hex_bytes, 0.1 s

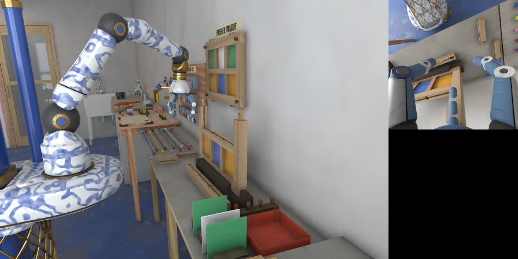R -76 194 1152, -8 100 -5, 56 8 82, 83, tips 0 -46 147, 44 25 147, -45 25 147. Base. Camera 1263, -1 22 97, 100 4 0

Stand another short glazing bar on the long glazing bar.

8AF8948A37F7813721759800800800800800800800800800800800800
